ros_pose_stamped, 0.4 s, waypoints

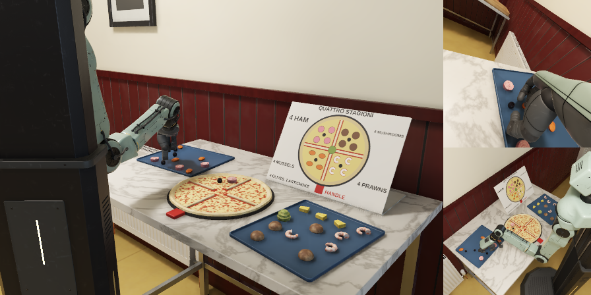R 556 -142 892, -1 -1 -100, 98 19 -1, 15, tips 22 32 129, 23 80 130, 8 52 90, -13 48 79. Base. Camera -917 -423 1390, 96 4 -29, 3 -100 -1
pose: {position: {x: 0.5561, y: -0.1417, z: 0.8917}, orientation: {x: -0.638, y: -0.770, z: 0.005, w: 0.002}}
gripper: {position: 0.0153}
thumb: {thumb_x: 0.0222, thumb_y: 0.0319, thumb_z: 0.1289}
index: {index_x: 0.0233, index_y: 0.0801, index_z: 0.1304}
middle: {middle_x: 0.0080, middle_y: 0.0524, middle_z: 0.0896}
ring: {ring_x: -0.0135, ring_y: 0.0482, ring_z: 0.0795}
base: {forward: 0.0000, left: 0.0000, turn_left: 0.000}

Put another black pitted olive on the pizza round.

pose: {position: {x: 0.5645, y: -0.1338, z: 0.8865}, orientation: {x: -0.637, y: -0.770, z: -0.001, w: 0.000}}
gripper: {position: 0.0155}
thumb: {thumb_x: 0.0222, thumb_y: 0.0317, thumb_z: 0.1289}
middle: {middle_x: 0.0081, middle_y: 0.0529, middle_z: 0.0895}
ring: {ring_x: -0.0135, ring_y: 0.0482, ring_z: 0.0796}
base: {forward: -0.0003, left: 0.0000, turn_left: 0.001}
